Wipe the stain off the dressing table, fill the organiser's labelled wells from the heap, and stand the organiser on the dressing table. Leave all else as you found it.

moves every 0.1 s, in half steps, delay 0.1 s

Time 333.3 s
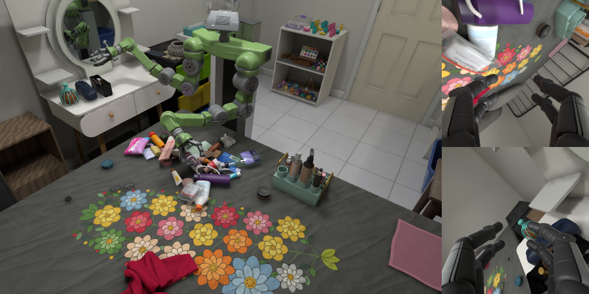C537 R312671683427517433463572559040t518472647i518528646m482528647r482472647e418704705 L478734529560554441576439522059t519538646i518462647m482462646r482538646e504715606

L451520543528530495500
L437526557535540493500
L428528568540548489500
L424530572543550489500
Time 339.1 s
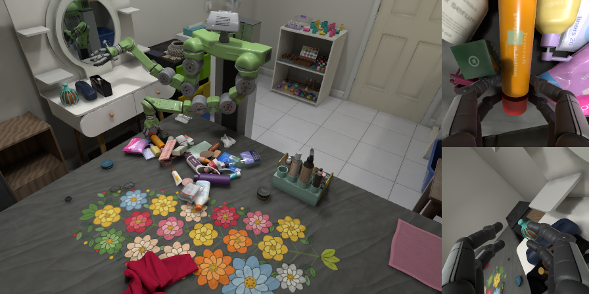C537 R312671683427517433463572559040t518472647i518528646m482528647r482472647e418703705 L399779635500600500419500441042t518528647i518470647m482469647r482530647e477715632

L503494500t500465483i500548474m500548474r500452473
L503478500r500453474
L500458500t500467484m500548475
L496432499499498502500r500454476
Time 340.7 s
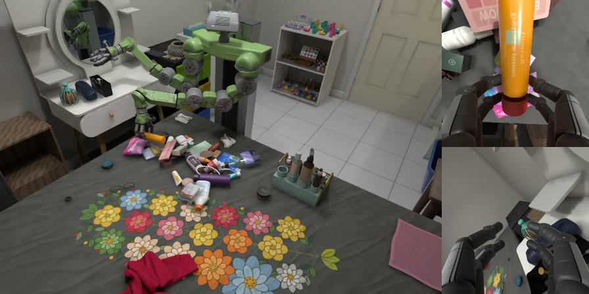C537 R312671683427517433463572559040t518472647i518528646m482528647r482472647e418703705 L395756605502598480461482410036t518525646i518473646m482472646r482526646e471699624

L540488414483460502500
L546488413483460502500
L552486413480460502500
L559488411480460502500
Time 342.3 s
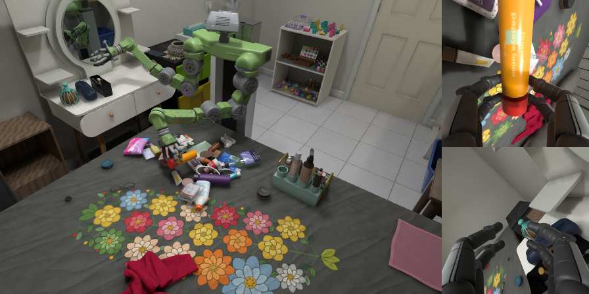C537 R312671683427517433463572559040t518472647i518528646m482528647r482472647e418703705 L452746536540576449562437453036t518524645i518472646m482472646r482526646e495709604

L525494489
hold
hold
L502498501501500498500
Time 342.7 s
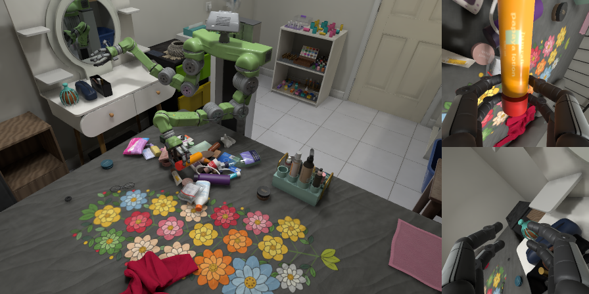C537 R312671683427517433463572559040t518472647i518528646m482528647r482472647e418703705 L460744531545573448567434465036t518524645i518472646m482472646r482526646e498710603

hold
L523496491496492499500
L564488473486478501500
L596482460479466501500
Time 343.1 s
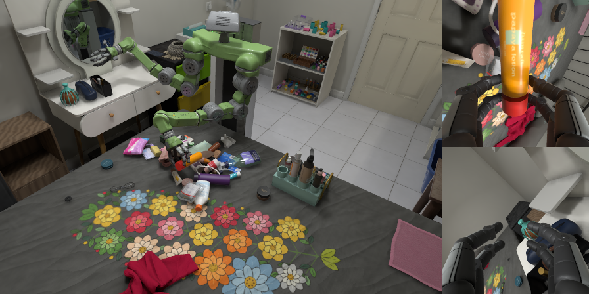C537 R312671683427517433463572559040t518472647i518528646m482528647r482472647e418703705 L463744530547571448567433469036t518524645i518472646m482472646r482526646e500711602

L609480460474462499500
L610480464473462498500
L611480470473462498500
L610476474473462498500
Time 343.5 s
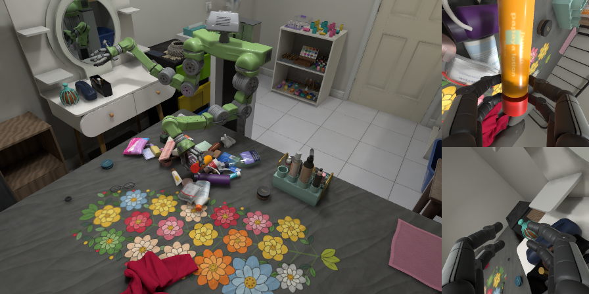C537 R312671683427517433463572559040t518472647i518528646m482528647r482472647e418703705 L483740522559564450572431497036t518524645i518472646m482472646r482526646e506713601

L610476477471464497500
L613478483471464497500
L614478488470464496500
L613476493470464496500
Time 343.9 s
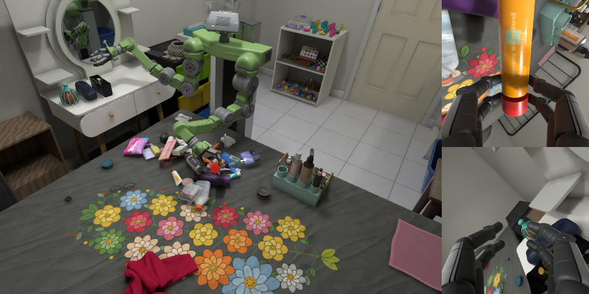C537 R312671683427517433463572559040t518472647i518528646m482528647r482472647e418703705 L506736517572553456568433530036t518524645i518472646m482472646r482526646e514716600

L613476498470464493500
L614476501470464493500
L614476507468464492500
L612474513466466490500
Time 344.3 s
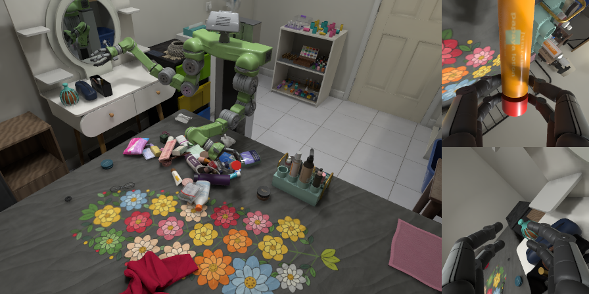C537 R312671683427517433463572559040t518472647i518528646m482528647r482472647e418703705 L533730517585540467552443564036t518524645i518472646m482472646r482526646e523719600

L610474518468466489500
L611474523466466487500
L610474527467466486500
L607476534466468485500
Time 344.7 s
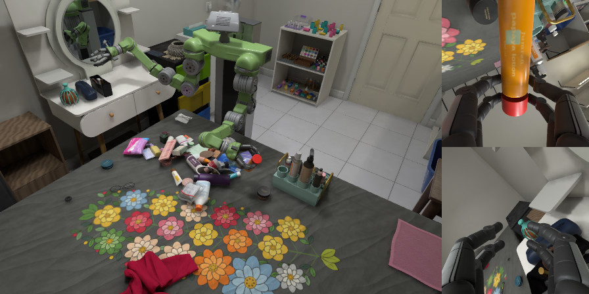C537 R312671683427517433463572559040t518472647i518528646m482528647r482472647e418703705 L554725520593528479532456584036t518524645i518472646m482472646r482526646e529722601

L603476539466468482500
L598478542466468482500
L590480541469470482500
L582486545470472480500
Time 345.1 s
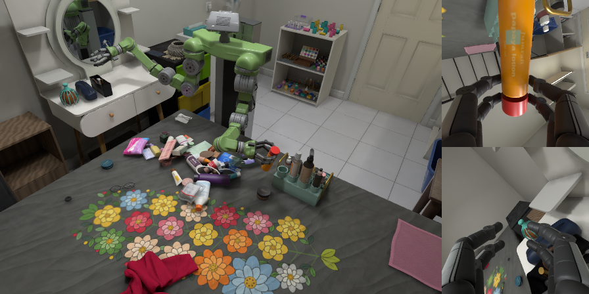C537 R312671683427517433463572559040t518472647i518528646m482528647r482472647e418703705 L575720528599514496507476597036t518524645i518473646m482472646r482526646e535725603

L577494551471474478500
L561506543476480482500
L534522525486488491500
L511524509495494496500
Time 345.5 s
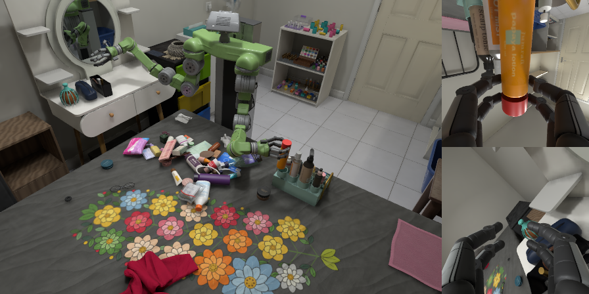C537 R312670683427517433463572559040t518472647i518528646m482528647r482472647e418703705 L591718538599501513487497599036t518525645i518473646m482472646r482526646e539728605

L503514503
hold
hold
hold
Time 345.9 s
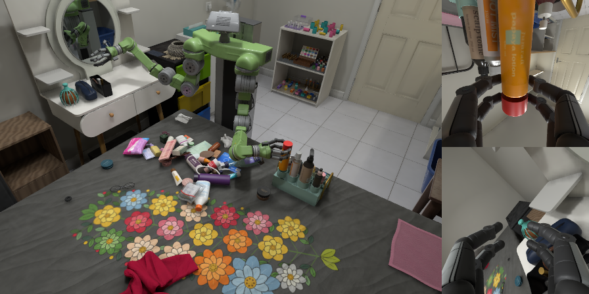C537 R312671683427517433463572559040t518472647i518528646m482528647r482472647e418703705 L592721539599500515485500599036t518525645i518473646m482472646r482526646e540730606

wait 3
L500500500
hold
L502500501
hold
L502500501499500502500
hold
L503498503
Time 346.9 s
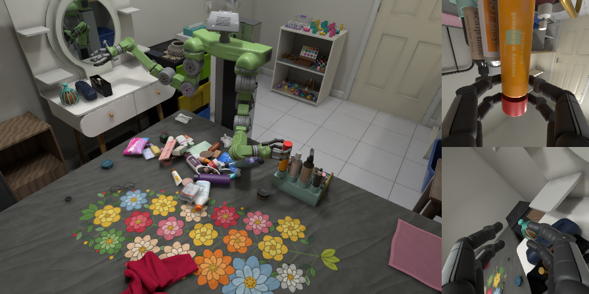C537 R312670683427517433463572559040t518472647i518528646m482528647r482472647e418703705 L592722539599500515485500599036t518525645i518473646m482472646r482526646e540730606

L505498504
L506504502
L504516501
L502526501
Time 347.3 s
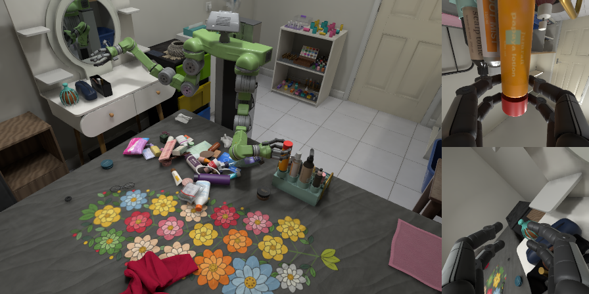C537 R312671683427517433463572559040t518472647i518528646m482528647r482472647e418703705 L593722539599501515485500599036t518525645i518473646m482472646r482526646e540730606

L502534501
L502538501499502502500
L502540501e500506503
L502532501
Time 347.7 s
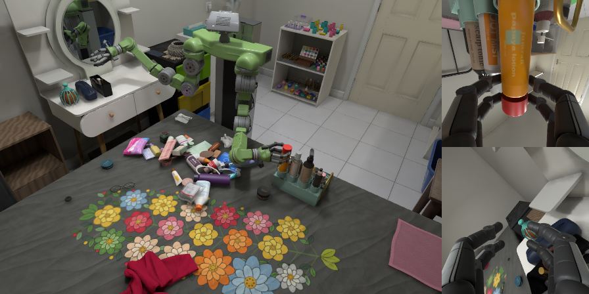C537 R312671683427517433463572559040t518472647i518528646m482528647r482472647e418703705 L593729539599501515485500599036t518525645i518473646m482472646r482526646e540732607

L502516501
hold
hold
Lt500475490i500537484m500538484r500464484
Lt500491498i500514497m500514497r500486497
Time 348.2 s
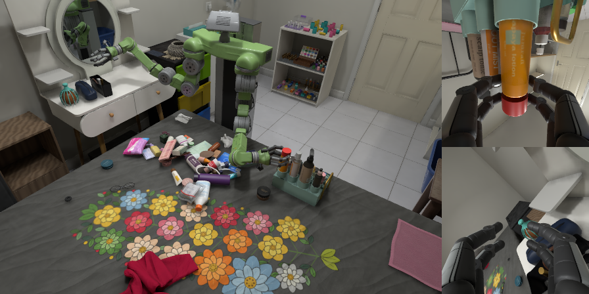C537 R312671683427517433463572559040t518472647i518528646m482528647r482472647e418703705 L593733540599501514486500599036t518525646i518472646m482471646r482527646e540732607

Lt500501500i500500501m500500501r500500501
Lt500501500i500499500m500499500r500501500
Lt500501499i500499499m500499499r500501499
Lt500501499i500499499m500499499r500502499
Lt500505500i500497499m500496499r500505500
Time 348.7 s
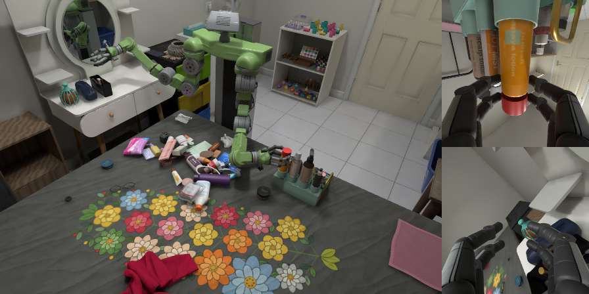C537 R312671683427517433463572559040t518472647i518528646m482528647r482472647e418703705 L593733540599501514486500599042t518527646i518469647m482469647r482529646e540732607

Lt500506501i500496500m500496500r500505501
Li500497500m500497500
Li500499500m500500501
L500500500m500501500
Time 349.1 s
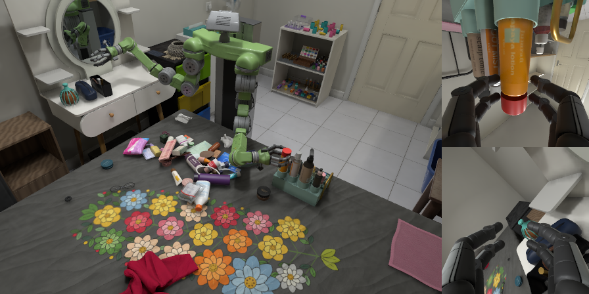C537 R312671683427517433463572559040t518472647i518528646m482528647r482472647e418703705 L593733540599501514486500599051t518533646i518466646m482465646r482534647e540732607

L493492499
L481480497
L464460493
L452446492
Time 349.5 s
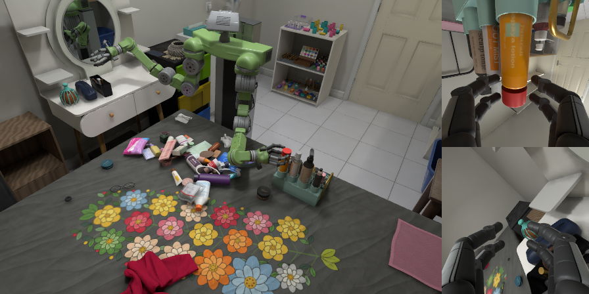C537 R312671683427517433463572559040t518472647i518528646m482528647r482472647e418703705 L590730539599501514486500599052t518534646i518466646m482466647r482534647e539732607

L458448494
L473460495
L487478497
hold
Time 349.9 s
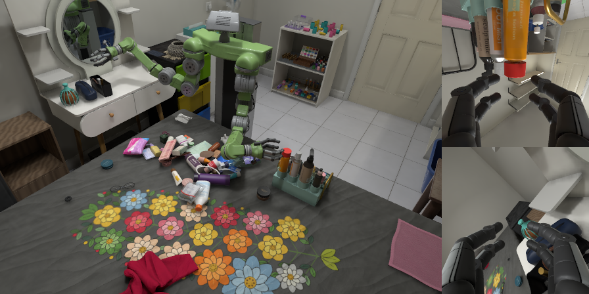C537 R312671683427517433463572559040t518472647i518528646m482528647r482472647e418703705 L582720538599502514486500599052t518534646i518466646m482466646r482534647e537730604

L502500501
hold
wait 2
R504482498 L487504503500502503500t500498500i500504500m500504500r500496500
R507462495500498500500 L473508504501506506500t500490498i500514497m500514497r500486497
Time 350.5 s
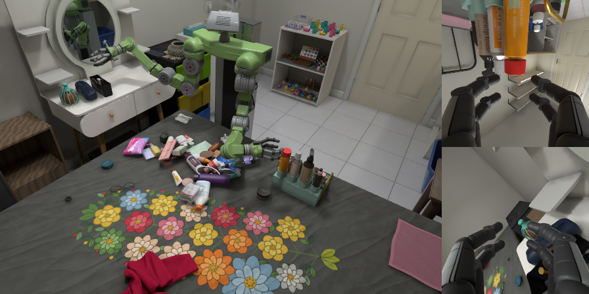C537 R312670683427517433463572559040t518472647i518528646m482528647r482472647e418703705 L581720538599501514486500599051t518534646i518466646m482466646r482534647e536730603

R508436491 L453514500499512510500t500496499i500506499m500506499r500494499
R510420488500496500500 L438518493499518517500t500502501i500497501m500497501r500503501
R518408478498494499500e486472501 L426522480499524523500e481494507
R524408471498490499500e483484502 L419524466498528527500r500506501e479488501
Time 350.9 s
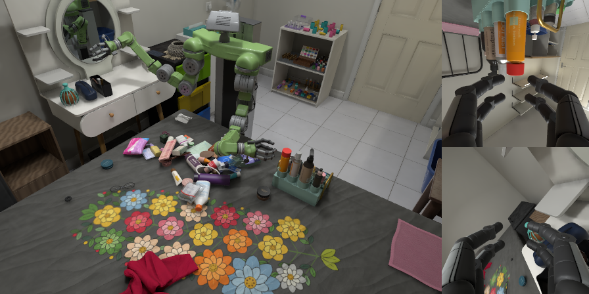C537 R313659681429517432462572558040t518472647i518528646m482528647r482472647e415697706 L572723537599508506494500600040t518529646i518473645m482473646r482527646e534730605

R534412456498484499500 L412526458497532531500t500501500i500498500m500498500
R546422442500480497500 L409526453500534534500
R557446428498476496500e504462480 L408526452502532535500e485494493
R562476419497474497500e506492477 L408526454502532535500e473486485
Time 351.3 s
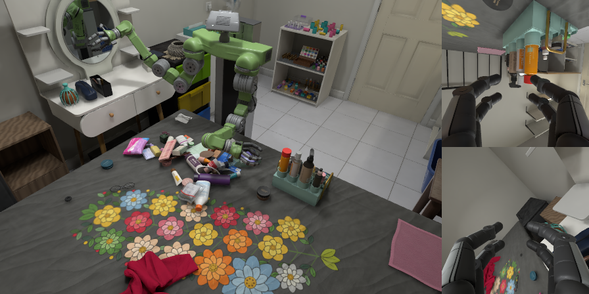C537 R320642671436517425458573553040t518472647i518528646m482528647r482472647e409688705 L553729529594529484516501599049t518532647i518468647m482468647r482533647e530728605

R562506413495472496500e507516470 L404522459502530535500e475484487
R559526414497474495500e504534467 L400520464503530537500e478480489
R553538414498476496500 L399520471505530538500
R552544416500476497500 L397520477506528536500
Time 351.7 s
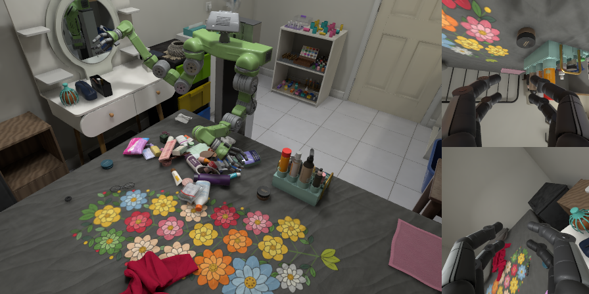C537 R334643651453517413451576542040t518472647i518528646m482528647r482472647e412692697 L530735519576554464539507592049t518532647i518467647m482468647r482533647e523724602

R548550415500478497500 L395518485506526536500
R543554414498478496500 L394516493509526536500
R539554413498480496500 L395514501509526536500
R537552411500482497500 L397510508512524536500
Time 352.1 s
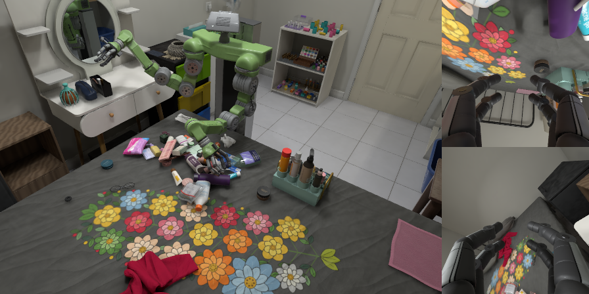C537 R342652635466517408447577534040t518472647i518528646m482528647r482472647e414699692 L509739516556570456551512585049t518532647i518467647m482468647r482533647e519721601

R536550407500482497500 L395510517513522534500
R531548403498484499500 L396506522515522536500
R526544400498486499500 L398506532516520534500
R522538399500488497500 L401502537516520534500
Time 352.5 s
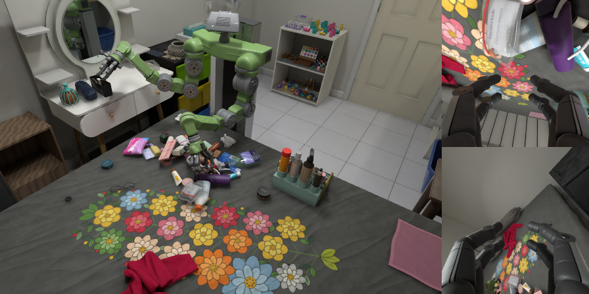C537 R350664612479517404444579526040t518472647i518528646m482528647r482472647e418707681 L483742521527586457562519576049t518532647i518467647m482468647r482533647e515716600

R515528401500490497500 L403500544517518533500
R511520405498492499500 L405498551520518532500
R509512424500494500500 L410496558521518531500
R505504447500496500500 L415494565521518531500
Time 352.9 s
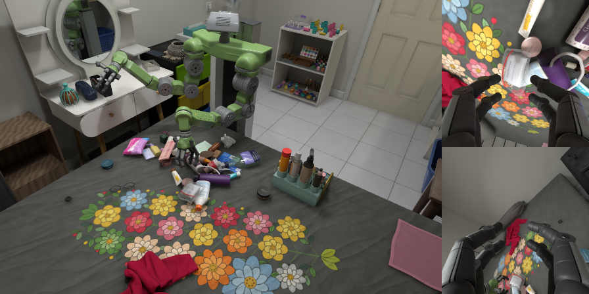C537 R352670594485517403444580523040t518472647i518528646m482528647r482472647e418707674 L465742529505593465566523571049t518532647i518467647m482468647r482533647e513713601

R503498474 L420492571523516529500e492492506
Re503492497 L424490575524514528500e491500505
R502498501 L428490578525514526500e489502504
L432488581526514525500e492500506
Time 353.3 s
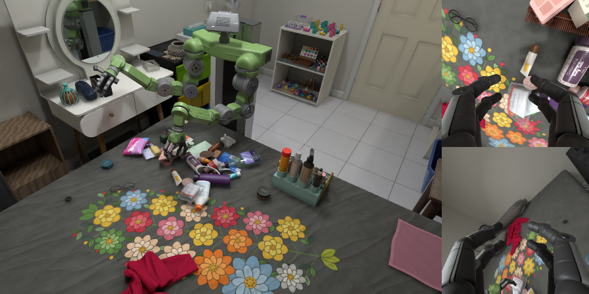C537 R352671586487517402444580522040t518472647i518528646m482528647r482472647e418706671 L447741545483597481569526567049t518532647i518467647m482468647r482533647e511712603

L437488585528514523500e495500509
Re500496500 L441486589528514523500e494508508
L449488590526512522500e497510510
L458488585526510519500e500506513
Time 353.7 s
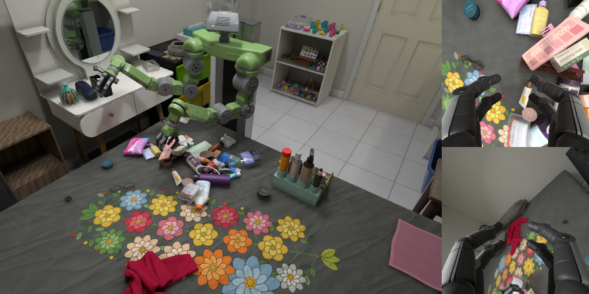C537 R352671587487517402444580522040t518472647i518528646m482528647r482472647e418706671 L431739566465593503572525564049t518532647i518467647m482468647r482533647e509713606

L468488570521510515500e499500510
L479494547515508510500e501502506
L491498524509504505500e499502502
L498498509e500502500
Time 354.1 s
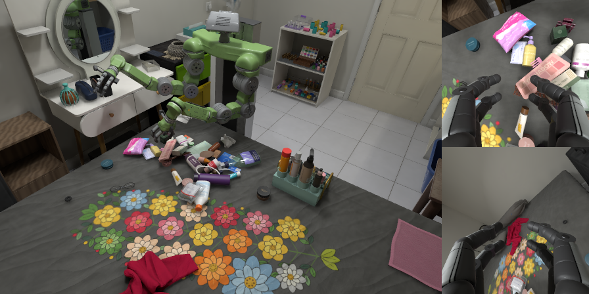C537 R352671587487517402444580522040t518472647i518528646m482528647r482472647e418705671 L425737578458589517574523563049t518532647i518467647m482468647r482533647e509713607

Le500500497
L503498500
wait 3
R502498501
hold
hold
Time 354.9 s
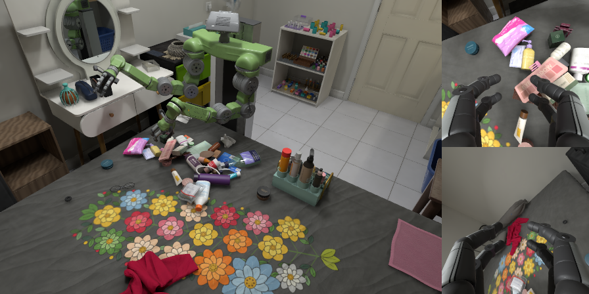C537 R352671587487517402444580522040t518472647i518528646m482528647r482472647e418705671 L424737579457588519574523563049t518532647i518467647m482468647r482533647e509713607

hold
B498501503
B494505513
B489510528
B483514543
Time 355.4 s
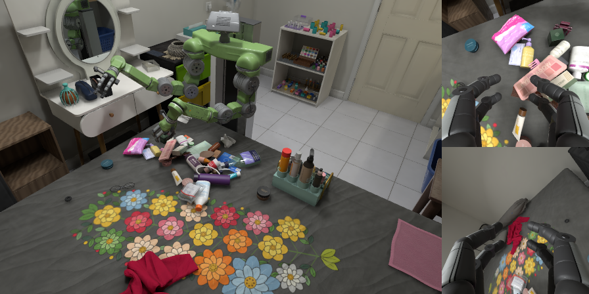C537 R355671583489517402444580520040t518472647i518528646m482528647r482472647e419705671 L428737578457589518573522565049t518532647i518467647m482468647r482533647e511713607

B477518555
B472522565
B469524572
B468524575
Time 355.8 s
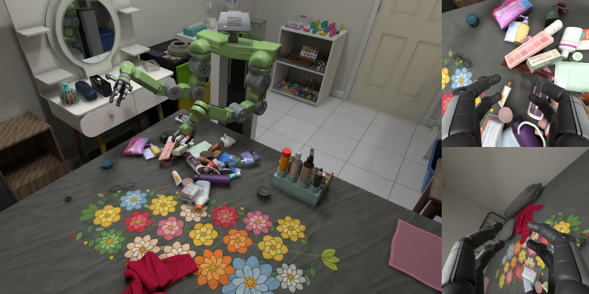C537 R386671561506517402441580511040t518472647i518528646m482528647r482472647e432705659 L458737568454588510561523576049t518532647i518467647m482468647r482533647e533713611

B468524576
B469524574
B471522568
B475519559
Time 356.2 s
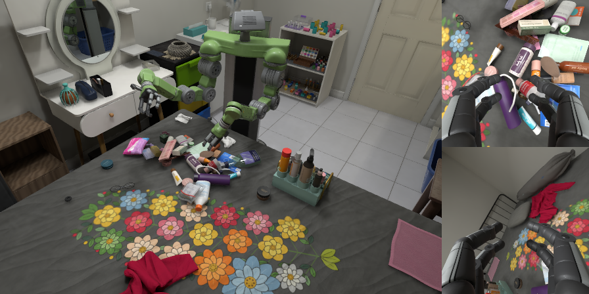C537 R430671541527517405440580498040t518472647i518528646m482528647r482472647e454705646 L499737563453588500543523587049t518532647i518467647m482468647r482533647e563713621

B480516548
B486512535
B492507520
hold
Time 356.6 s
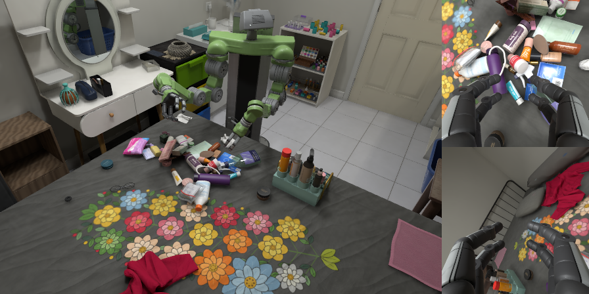C537 R458670534539517409440580490040t518472647i518528646m482528647r482472647e470705640 L523736564453588494531523592049t518532647i518467647m482468647r482533647e581713631

hold
hold
hold
hold
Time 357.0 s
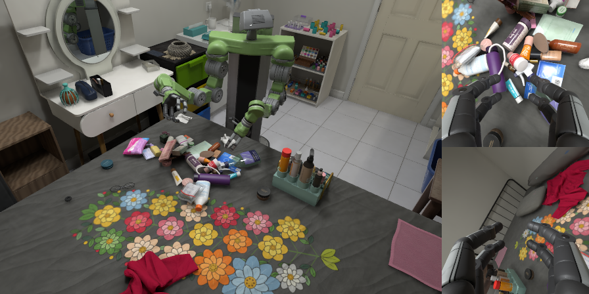C537 R458671533539517410441580490040t518472647i518528646m482528647r482472647e471705640 L523737564454588494531523592049t518532647i518467647m482468647r482533647e582713632

hold
hold
R502498501
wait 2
R487498510499504502500 L490506515502502504500
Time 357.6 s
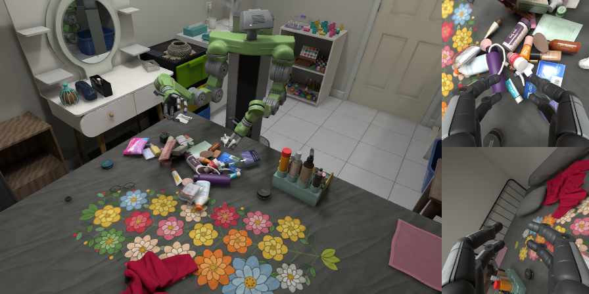C537 R458671533539517410441580490040t518472647i518528646m482528647r482472647e471705640 L524737564454588494531523592049t518532647i518467647m482468647r482533647e582713632

R466498519499508502500 L476514529505506509500
R442498532499512502500 L456524547511510515500
R424498541500516503500 L442530561513512519500
R412500546499518504500 L433538571516512521500
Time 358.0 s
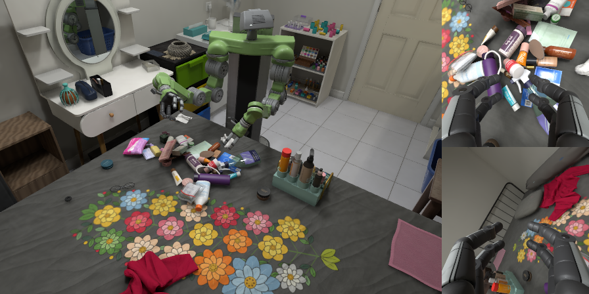C537 R451671537534517408440579492040t518472647i518528646m482528647r482472647e469706642 L518739570449586499533521592049t518532647i518467647m482468647r482533647e582715634

R408498548499520504500 L430540575518512523500
R406498547499520504500 L429538576518512523500
R406498547499520504500 L429540576518512523500
R409498547500520503500 L429538576519510521500
